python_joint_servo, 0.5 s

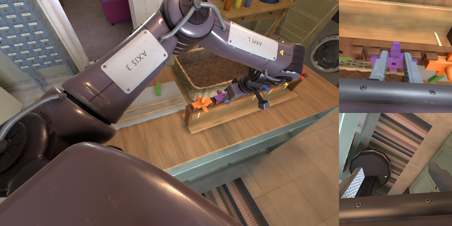R joints 140 51 -141 94 -80 28 122, 496 -364 1175, 0 0 -100, 0 -100 0, 110. L joints 107 -2 -128 64 -74 14 -150, 614 91 1053, 19 30 -94, -84 54 0, 26. Torso joints 838. Base. Head 36 54. Camera 119 45 1541, 47 35 -81, 59 -80 0
right.servo_j([2.452, 0.886, -2.454, 1.643, -1.399, 0.497, 2.134])
right.gripper.move(0.110)
left.servo_j([1.871, -0.034, -2.230, 1.113, -1.286, 0.243, -2.610])
left.gripper.move(0.026)
torso.move(0.838)
base.move(0.000, 0.000, 0.000)
head.move(0.635, 0.946)

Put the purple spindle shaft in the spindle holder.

right.servo_j([2.448, 0.885, -2.455, 1.640, -1.396, 0.497, 2.134])
left.servo_j([2.078, 0.051, -2.224, 1.372, -1.304, 0.327, -2.515])
